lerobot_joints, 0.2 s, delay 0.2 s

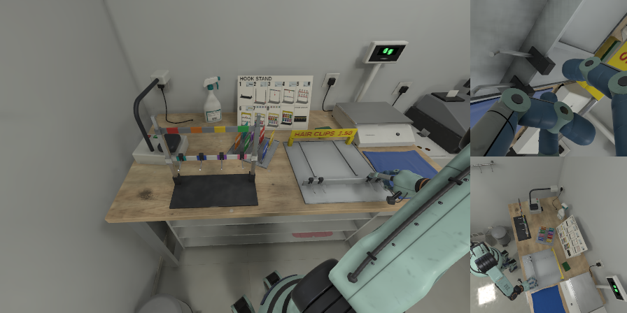R joints 95 37 109 80 56 -133, 111 -546 71, 71 -26 -66, 61 -26 75, 33, tips 0 29 102, 20 11 147, -20 11 146. Torso joints 256. Base. Camera 43 167 627, 60 -37 -71, -52 -85 0
{"j1.pos": 94.5, "j2.pos": 37.1, "j3.pos": 108.6, "j4.pos": 79.8, "j5.pos": 56.1, "j6.pos": -132.9, "grip.pos": 23, "thumb_x.pos": 0.0, "thumb_y.pos": 28.7, "thumb_z.pos": 102.1, "index_x.pos": 19.5, "index_y.pos": 11.2, "index_z.pos": 146.8, "middle_x.pos": -19.6, "middle_y.pos": 11.3, "middle_z.pos": 146.3, "t1.pos": 255.6, "forward.pos": 0.0, "left.pos": 0.0, "turn_left.pos": 0.0}

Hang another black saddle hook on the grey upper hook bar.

{"j1.pos": 94.9, "j2.pos": 37.7, "j3.pos": 109.3, "j4.pos": 83.2, "j5.pos": 56.5, "j6.pos": -136.8, "grip.pos": 24, "thumb_x.pos": 0.0, "thumb_y.pos": 28.7, "thumb_z.pos": 102.0, "index_x.pos": 19.2, "index_y.pos": 11.5, "index_z.pos": 146.6, "middle_x.pos": -19.7, "middle_y.pos": 11.4, "middle_z.pos": 146.2, "t1.pos": 255.7, "forward.pos": 0.1, "left.pos": -0.2, "turn_left.pos": 0.0}
